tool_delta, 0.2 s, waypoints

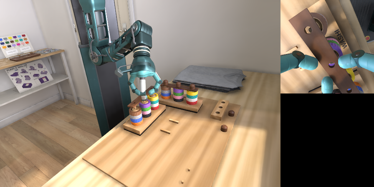R -10 318 600, 0 100 -1, 9 1 100, 34, tips 0 -25 136, 24 14 137, -20 12 135. Base. Camera 436, -4 45 89, 100 10 0

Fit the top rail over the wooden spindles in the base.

R499500501499505501485t500501499i493496496m504498498 B500500500
